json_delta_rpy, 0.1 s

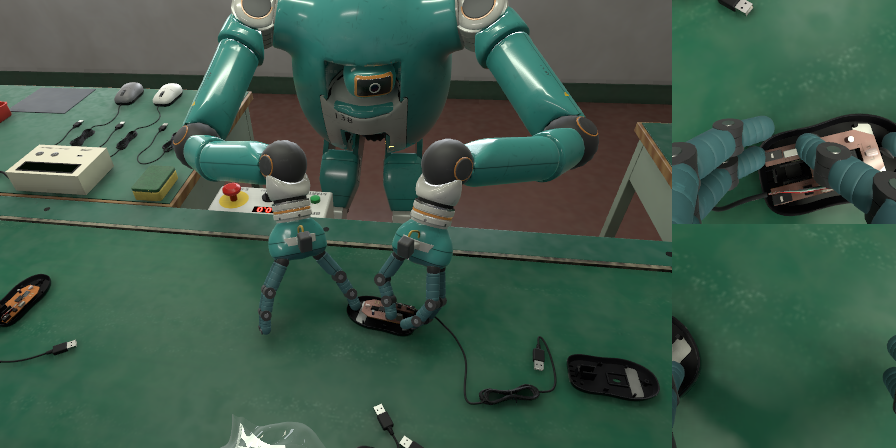R 659 -22 779, 55 23 -80, 48 -87 8, 126, tips 0 -75 146, 12 74 147, -12 74 147. L 655 120 788, 50 -21 -84, -45 -89 -4, 16, tips 0 16 145, 12 -14 146, -12 -19 147. Camera 1117 122 1354, -75 -16 -64, -16 99 -5

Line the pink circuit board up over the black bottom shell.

{"left": {"position": {"x": -0.1, "y": 0.0, "z": -1.9}, "rotation": {"roll": 0.0, "pitch": 0.2, "yaw": -0.2}, "grip": 0.01}}
